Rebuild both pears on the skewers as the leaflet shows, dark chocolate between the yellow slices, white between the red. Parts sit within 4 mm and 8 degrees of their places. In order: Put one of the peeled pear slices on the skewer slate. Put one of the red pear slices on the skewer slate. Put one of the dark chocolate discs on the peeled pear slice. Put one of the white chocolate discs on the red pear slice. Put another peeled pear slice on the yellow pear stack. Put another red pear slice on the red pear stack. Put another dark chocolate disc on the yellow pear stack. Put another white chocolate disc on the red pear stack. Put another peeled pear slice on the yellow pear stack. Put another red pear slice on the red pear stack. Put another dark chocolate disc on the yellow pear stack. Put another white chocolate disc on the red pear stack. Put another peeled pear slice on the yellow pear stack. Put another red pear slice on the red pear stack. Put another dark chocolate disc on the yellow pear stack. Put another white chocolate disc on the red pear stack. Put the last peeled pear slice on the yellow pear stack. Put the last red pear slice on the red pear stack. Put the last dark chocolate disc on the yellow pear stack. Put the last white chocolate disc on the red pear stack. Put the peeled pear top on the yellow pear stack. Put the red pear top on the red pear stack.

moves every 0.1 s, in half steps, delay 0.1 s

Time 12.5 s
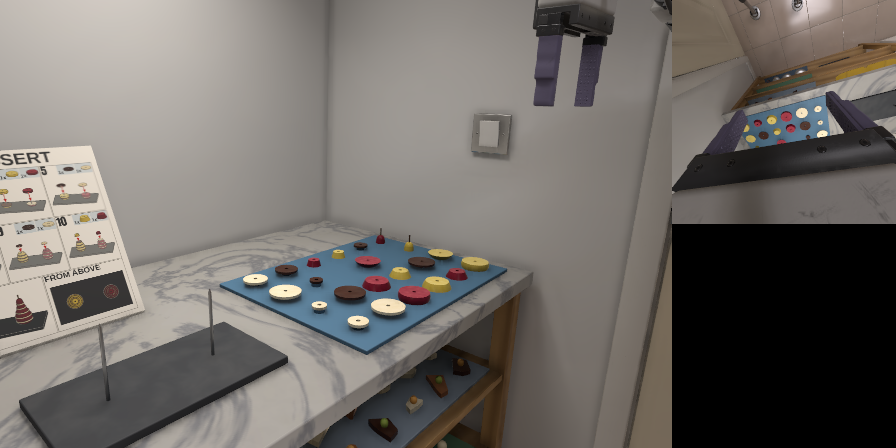C515 R569502398501600501428501431110e643484430

hold
B502503500
B507510500
B514519500
B521528500
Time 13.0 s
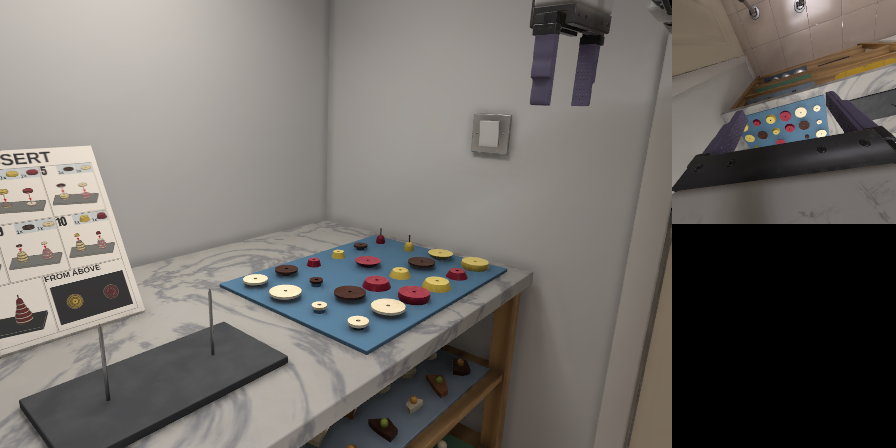C515 R567501397500600501428501431110e641484430

B526534500
B528537500
B526536499
B523531499
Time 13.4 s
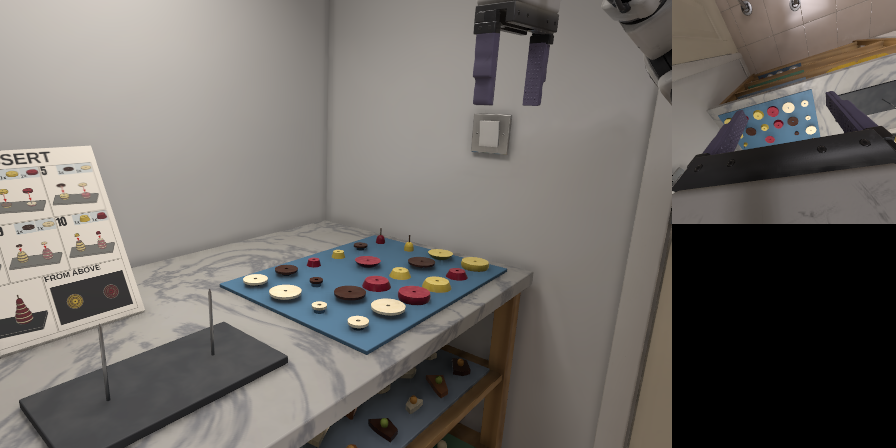C515 R549502395501600501428501431110e625484428

B518524500
B511514500
hold
hold
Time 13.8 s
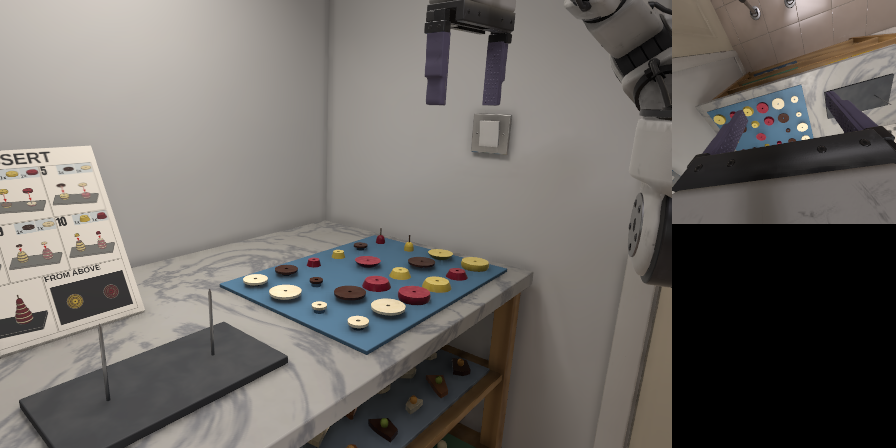C515 R538502394501600501428501431110e612484426

hold
hold
hold
hold
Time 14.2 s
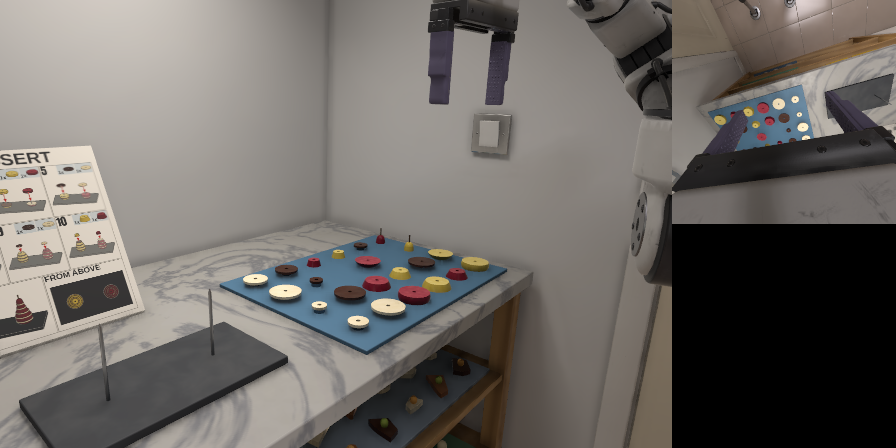C515 R539502394501600501428501431110e613484426

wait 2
R498500502500504500500
R494500506500512502500
R489500511500522504500e500502500
R483500517498532506500e500504502
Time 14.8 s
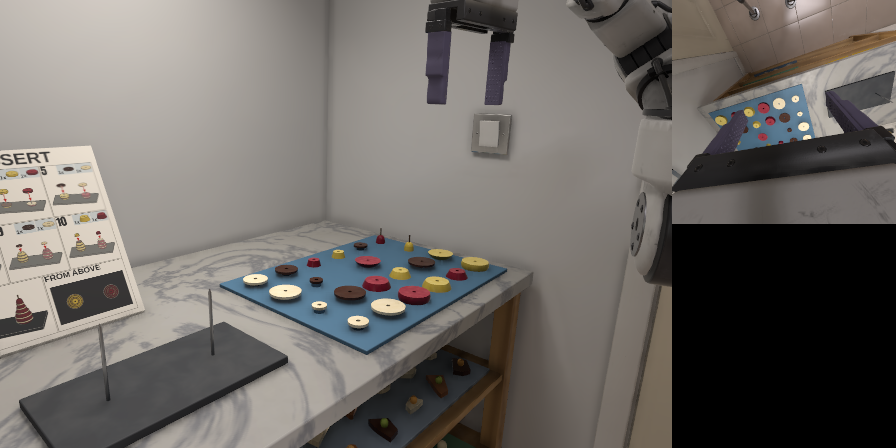C515 R538502394500600501425501434110e613484426

R476500524497542508500e502504502
R474500530497552510500e504502500
R471502536497560510500e504502500
R467502542495568512500e504502500
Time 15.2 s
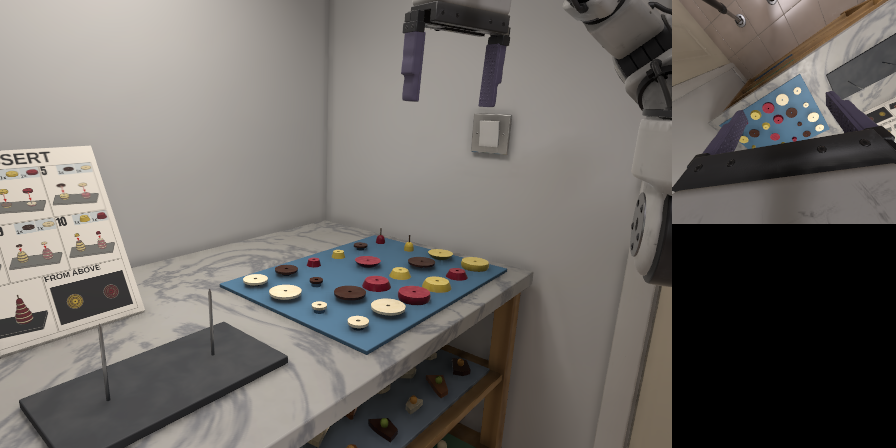C515 R534502399495600500410496457110e613484426

R464502549495576514500e506502498
R464500555493582515500e506504498
R465502561493586515500e506504498
R465502567491590515500e506502498
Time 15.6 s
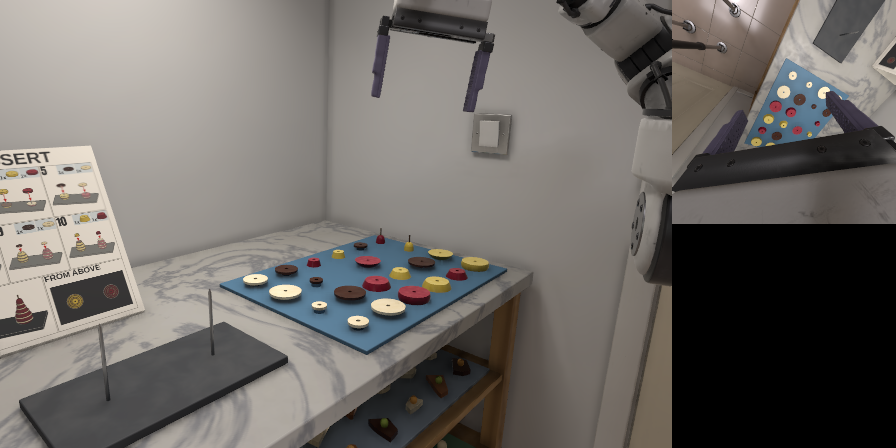C515 R527502408486599501401486509110e614485426

R466504574491592517500e506502498
R470504578488594519500e508504499
R475504582488594519500e508504499
R479504585488594521500e508504499
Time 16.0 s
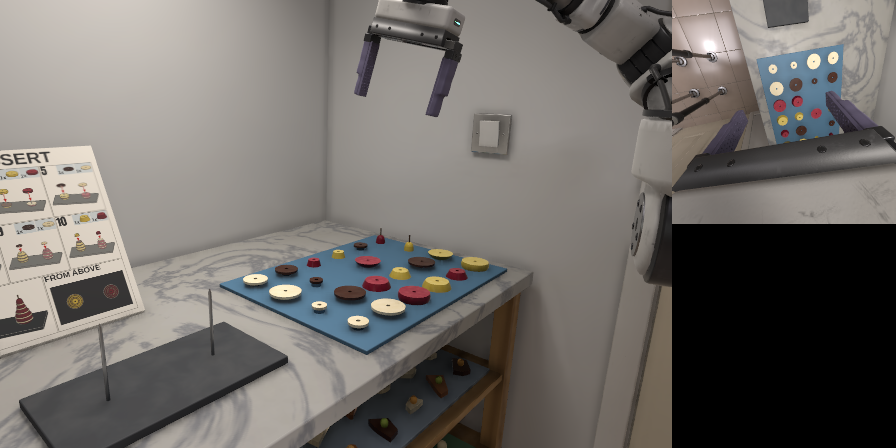C515 R520503423477597506429479567110e615485426

R483504585488590521500e508504499
R487504583486586521500e508504499
R492504582488582521500e506502498
R496506578488578521500e508504499
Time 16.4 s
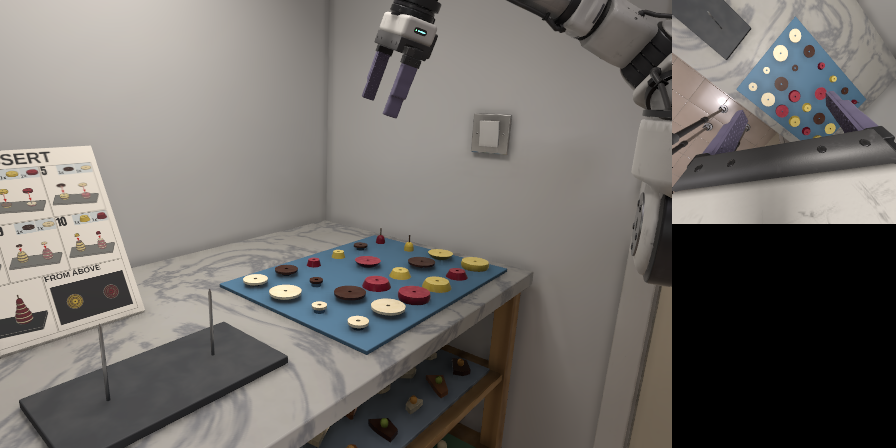C515 R515504442469594516495482598110e616486426

R500506572490570521500e508504499
R503504566490564519500e508502499
R503504560493556517500e506502498
R504504550495546516500e504502498
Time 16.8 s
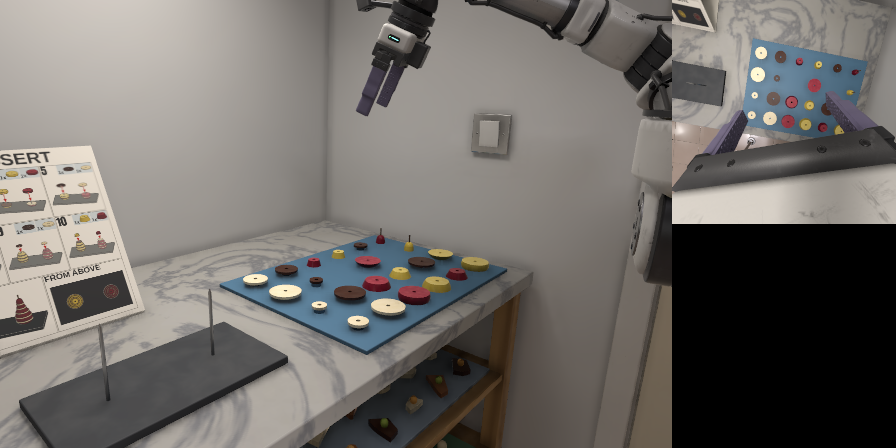C515 R515505455466591524539490592110e617486426

R505504541495536512500e504502498
R506500531495528510500e502500500
R502500520497520508500
R501502512500510504500
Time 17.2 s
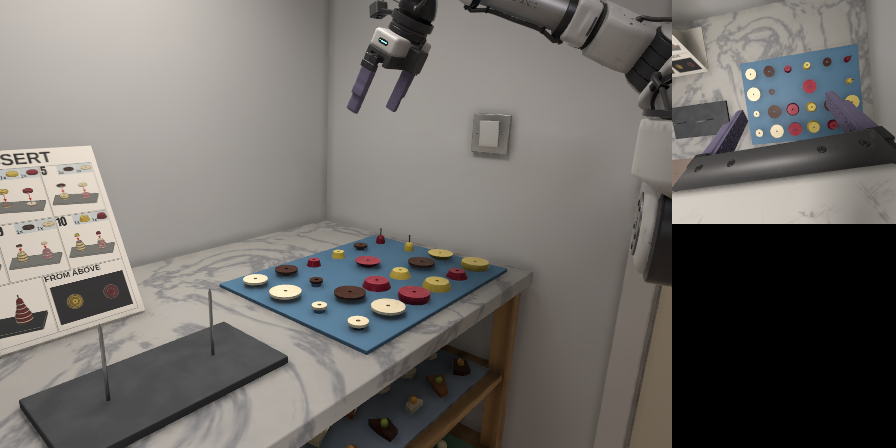C515 R516505464465589530563499577110e618487426

hold
hold
hold
R509508507e503520508
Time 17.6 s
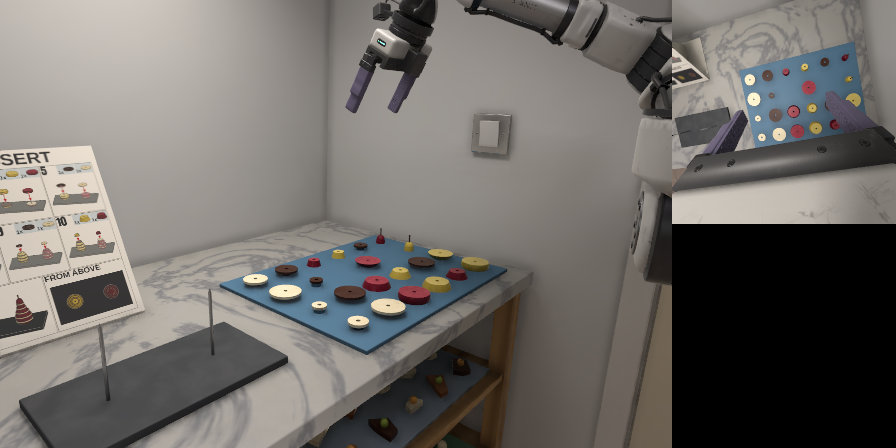C515 R516505466465588531567500574110e618487426

R521518518e509542517
R536542531e523554516
R545564540498502498500
R553580544
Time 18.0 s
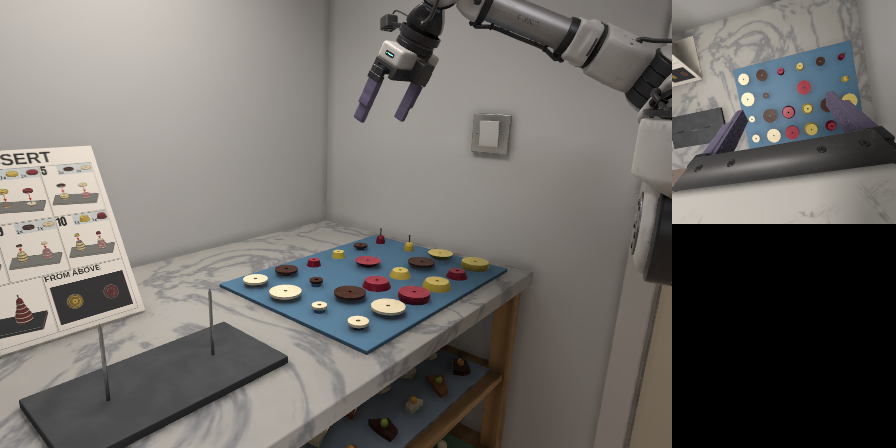C515 R521511470465588531567500574110e620493428

R555586546500500500460
R556588549500500500460
R554588548500500498460
R553588546500502498462
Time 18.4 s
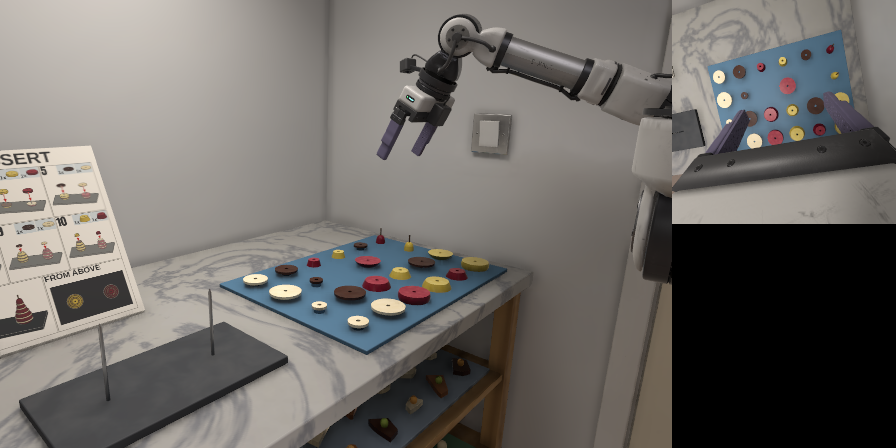C515 R532529480466589531567500574097e629505427

R553588546
R555590546
R553590546498500500500
R553590546
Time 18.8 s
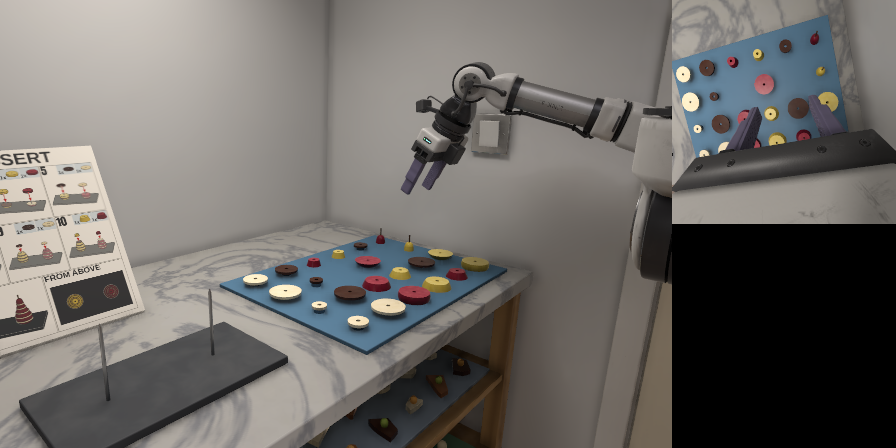C515 R543547490467589531568500574066e636516425

R553590544
R553590544500502498500
R549588542
R543578538
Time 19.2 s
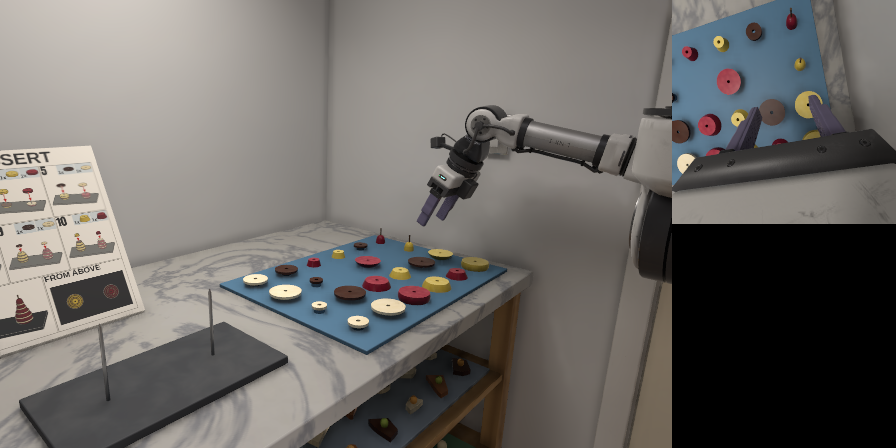C515 R553565499467590530568500573066e640527423

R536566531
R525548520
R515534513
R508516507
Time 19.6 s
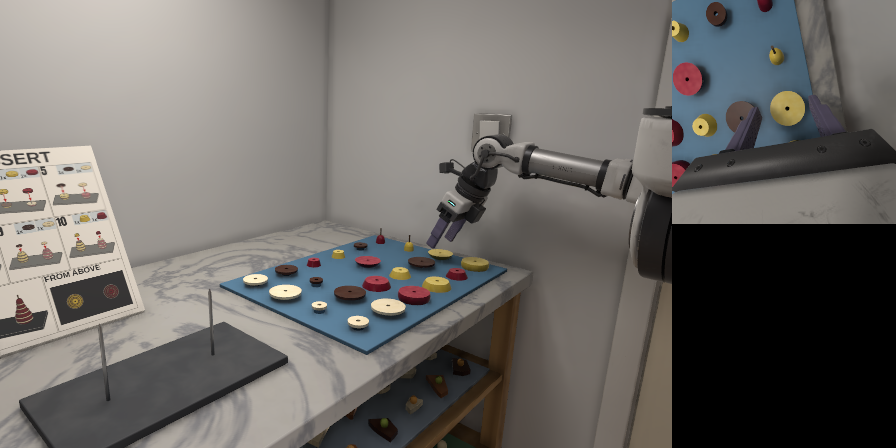C515 R560578505467590530568500573066e641534422

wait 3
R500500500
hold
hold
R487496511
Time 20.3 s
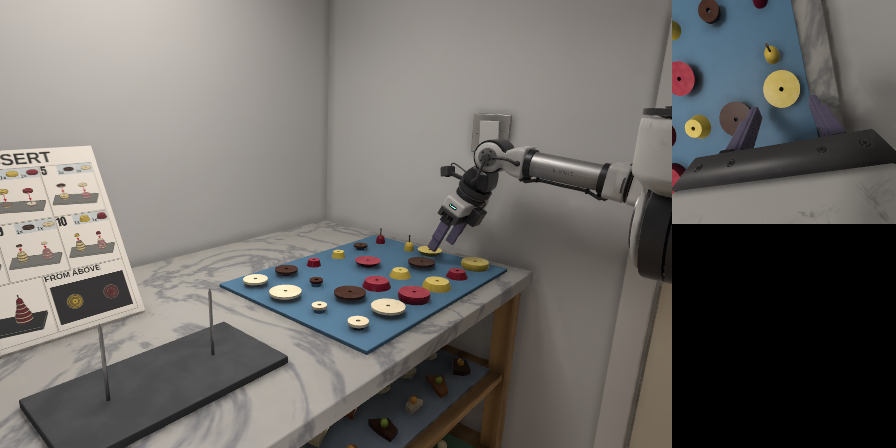C515 R560579505468590530568500573066e641535422

R476494522
R470496528498500498500
R476500524
R487500515
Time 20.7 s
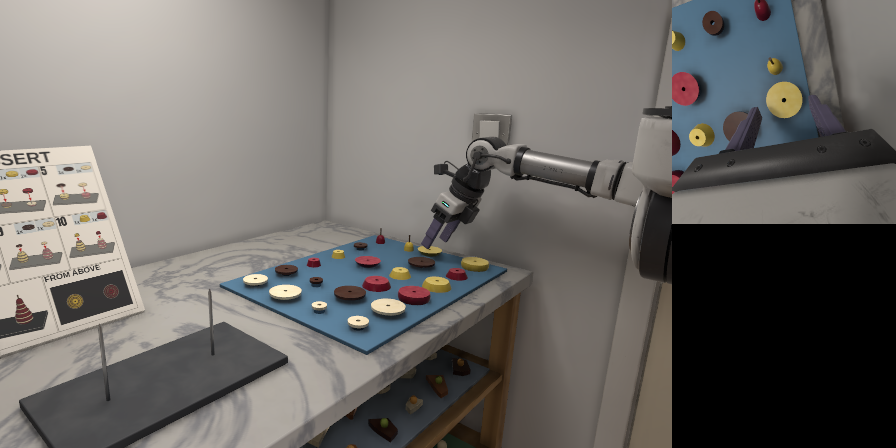C515 R556578509468590530568500573066e637534425

hold
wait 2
R498500500
hold
hold
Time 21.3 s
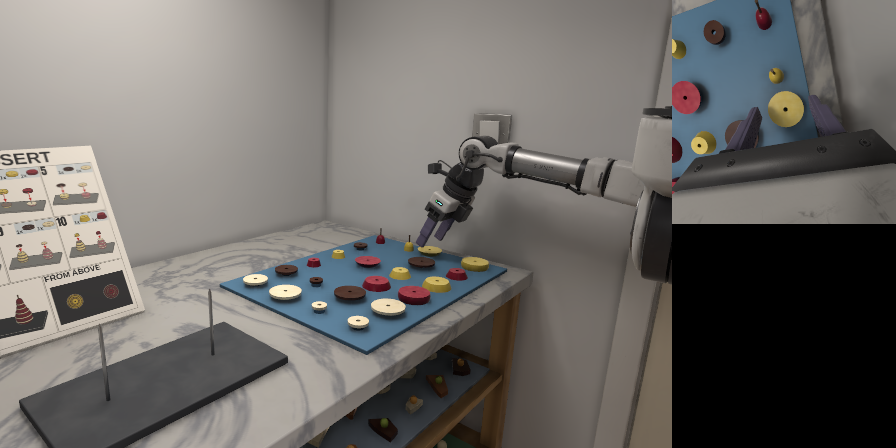C515 R555578511468590530568500573066e635534427

hold
R500508500
R500518500
R500528500
R500528500
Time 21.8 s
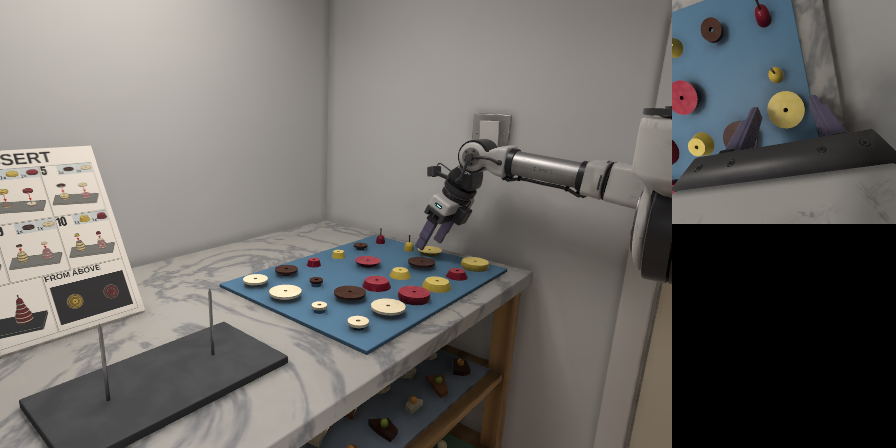C515 R554580511468590530568500573066e634534427

R500520500
R500510502
R500504502
hold
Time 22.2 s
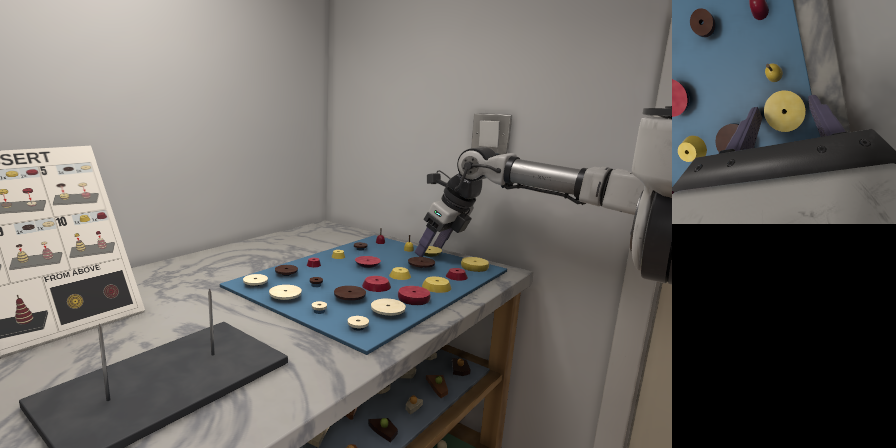C515 R554584511468590530568500573066e634536427

hold
R500500500500500500477
hold
hold
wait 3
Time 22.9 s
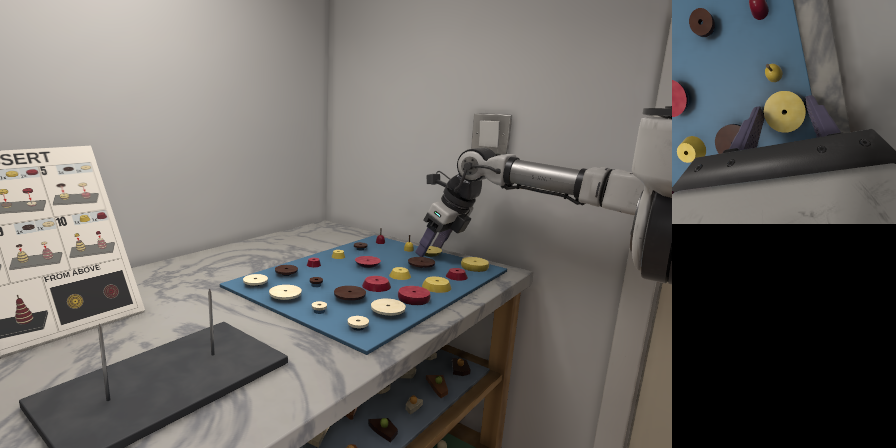C515 R554584511468590530568500573052e634537427

hold
hold
hold
hold
R500484498
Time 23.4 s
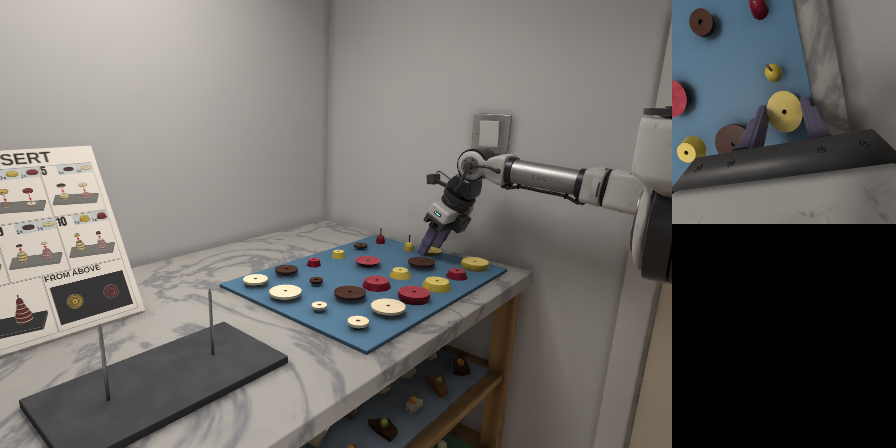C515 R554584511468590530568500573044e634537427

R494466494
R476450474
R456446450
R439450433e502478500
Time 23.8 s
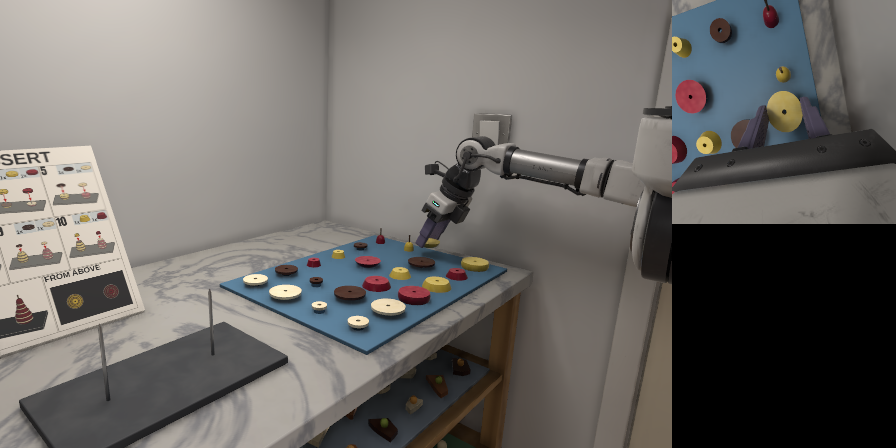C515 R550576506468590530568500573044e635532427

R432458422e496482504
R426468418
R424470418
R424476416
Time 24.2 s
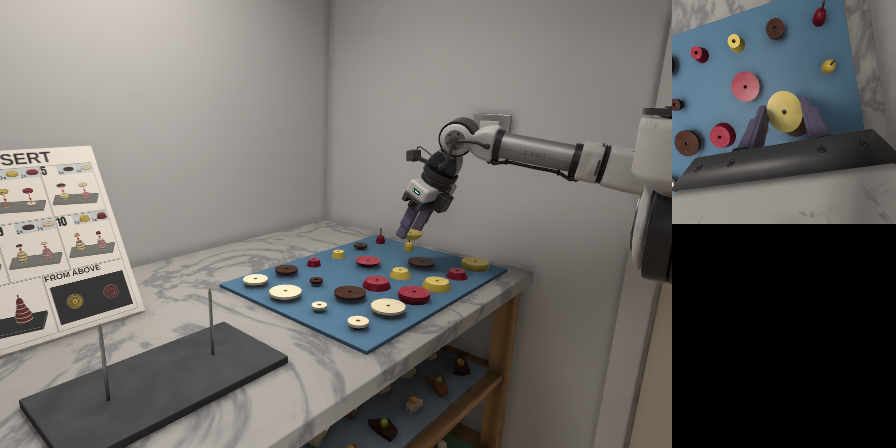C515 R538569491469590530568499573044e634529428

R424476416
R424478416
R424480416
R425482414
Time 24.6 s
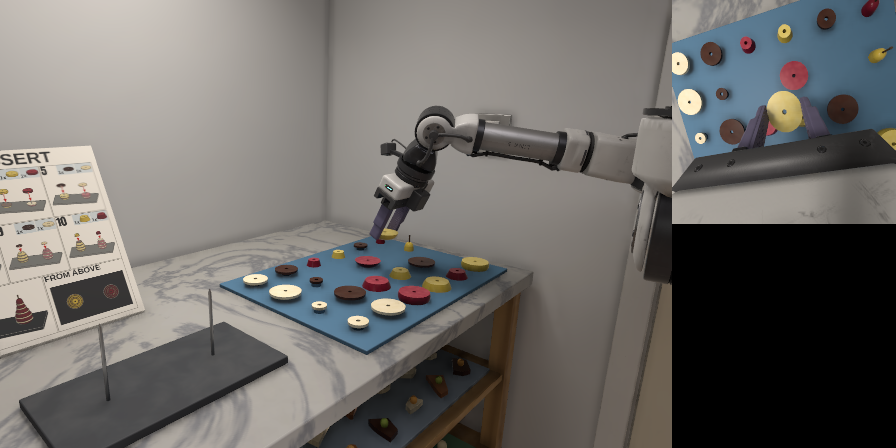C515 R522564474468590530568500573044e628524431

R425482414
R424482416
R424484416
R423484414
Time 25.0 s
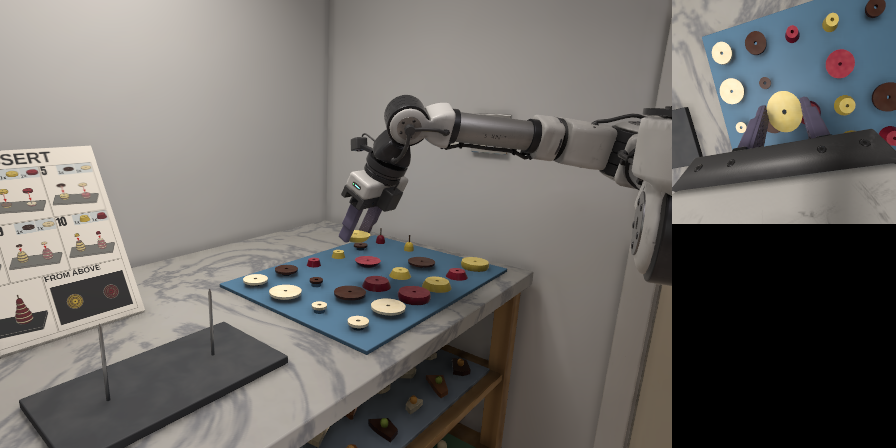C515 R507561456468590530568500573044e618519436

R423486414
R423486414
R425488414e407484515
R425488414
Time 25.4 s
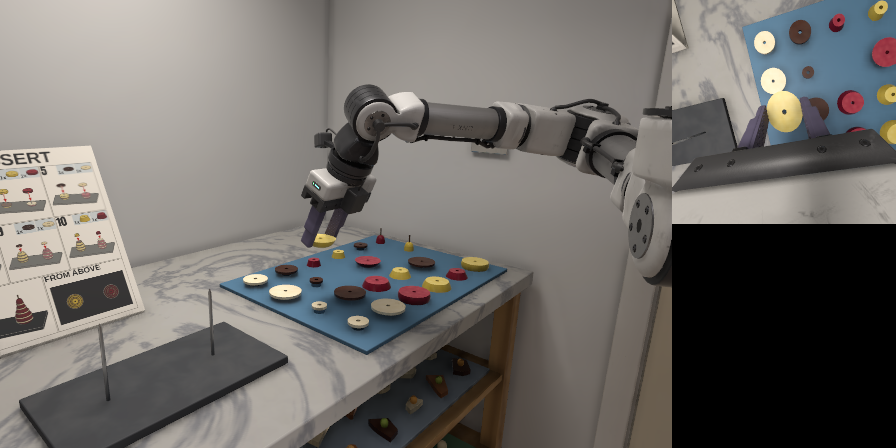C515 R492558438468590530568500573044e601513440

R425488414
R423490414
R423490414
R425492414
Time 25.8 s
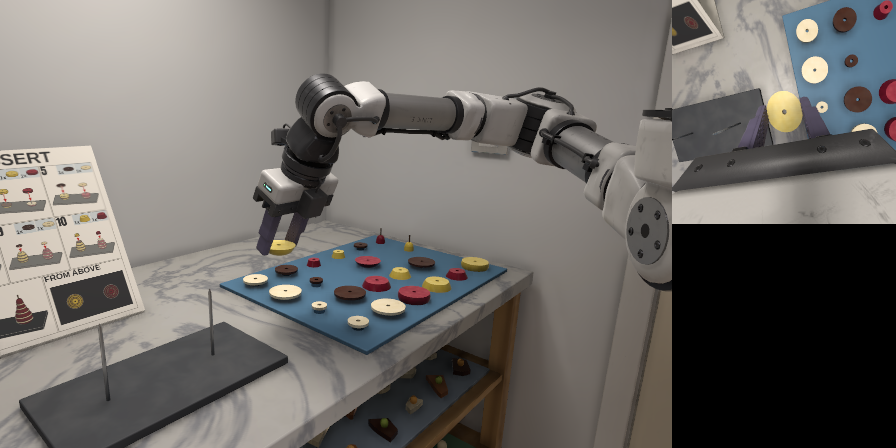C515 R477556420468590530568500573044e580509441

R425492414
R425492414
R423494414
R423494414
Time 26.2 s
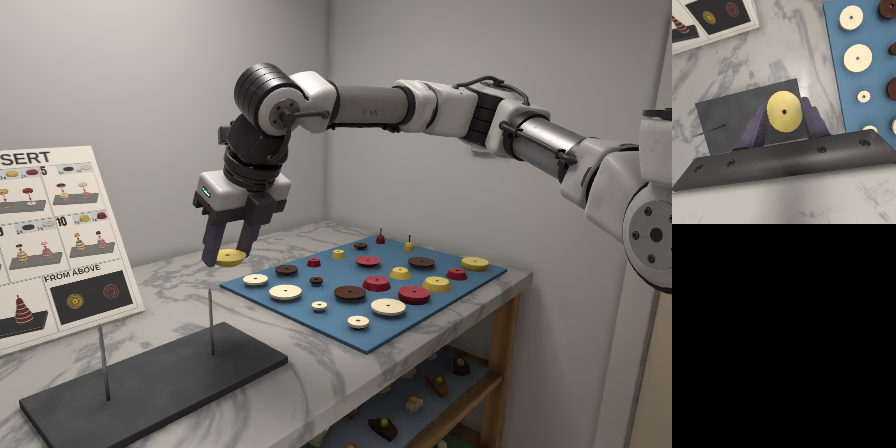C515 R461554403468590530568500573044e558506436

R425496414
R427500414
R426502416
R434504427
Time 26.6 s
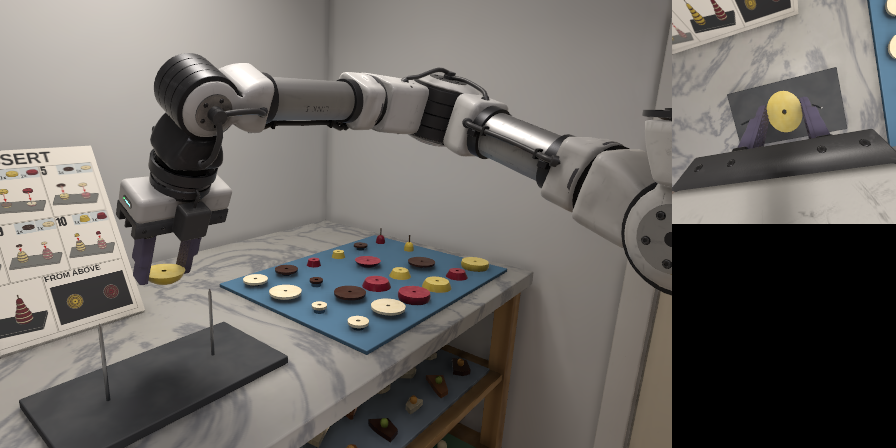C515 R446553385468590530568500573044e537504426

R445506437
R463510457
R478512472
R489510489
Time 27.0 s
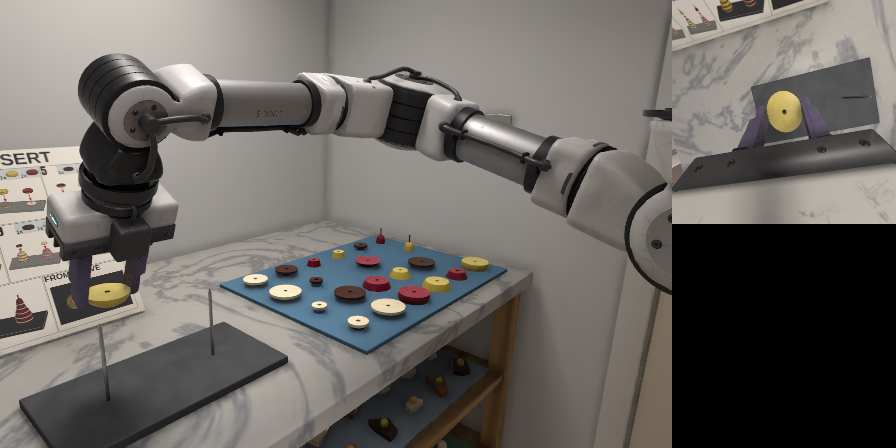C515 R436555373468590530568500573044e524504415

hold
hold
hold
hold
R501502490
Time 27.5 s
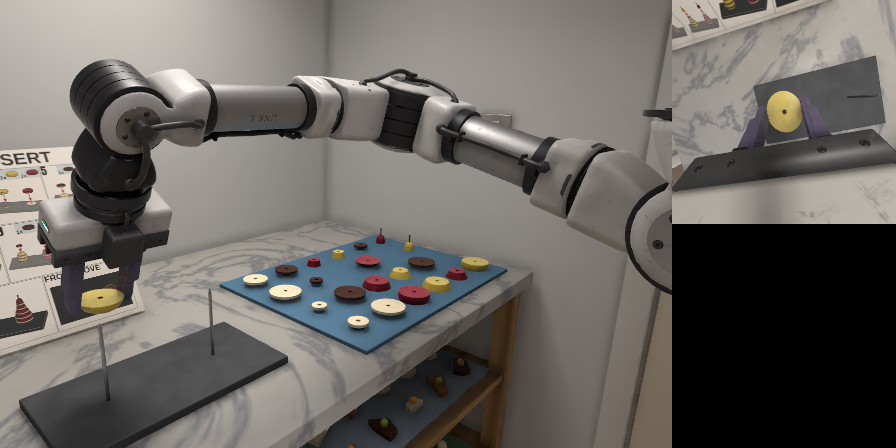C515 R435556372468590530568500573044e522505414

R499504482
R499514484
R500522494
R500530500e496522504
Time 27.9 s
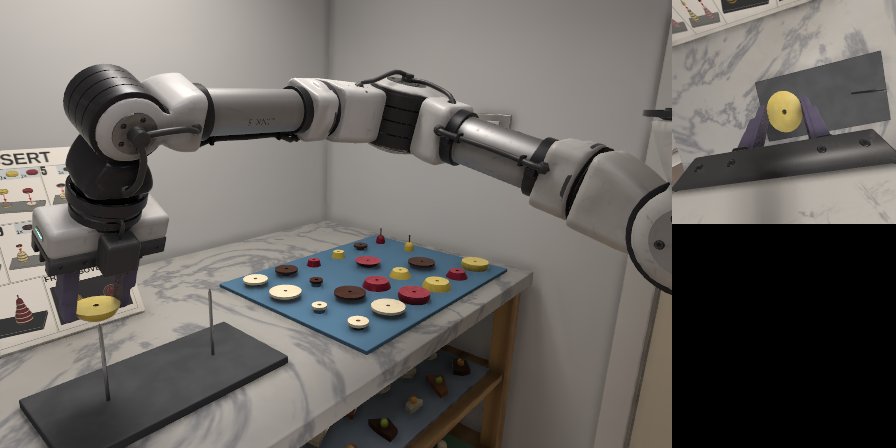C515 R435558370468590530568500573044e521505413

R500534500
R500550500
R500568500
R500580500
